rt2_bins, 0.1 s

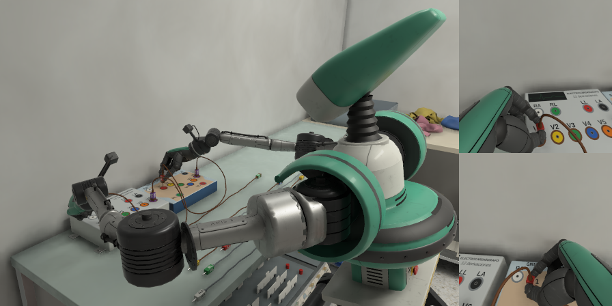R 748 -73 891, 12 63 -77, 98 -18 2, 3, tips 15 33 124, 16 57 125, 7 44 66, -10 42 59, -21 40 53. L 684 237 909, 14 -60 -78, -98 -18 -3, 2, tips 15 -34 124, 16 -59 126, 7 -44 66, -10 -42 59, -22 -41 53. Base. Camera -140 794 1419, 54 -77 -34, -82 -58 2

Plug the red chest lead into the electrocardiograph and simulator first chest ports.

0 128 128 128 128 128 128 255 128 128 128 128 128 128 128 128 128 128 128 128 128 128 128 128 128 128 128 128 128 254 128 128 128 128 128 128 128 128 128 128 128 128 128 128 128 128 128 128
